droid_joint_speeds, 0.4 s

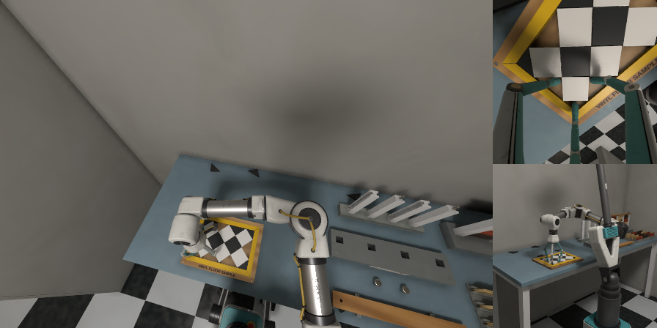R joints 122 -8 -94 95 -74 82 87, 358 226 21, -1 1 -100, -97 -25 1, 68, tips 0 -41 199, 37 22 200, -32 19 199. Torso joints 162. Base. Camera 278 15 862, 54 13 -83, 23 -97 0

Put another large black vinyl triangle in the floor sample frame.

[0.03, 0.00, 0.03, -0.01, 0.03, 0.03, -0.01, 0.59, 0.000, 0.000, 0.000, -0.007, -0.004, 0.000, -0.003, 0.001, 0.000, 0.000, 0.000, 0.000, 0.000]
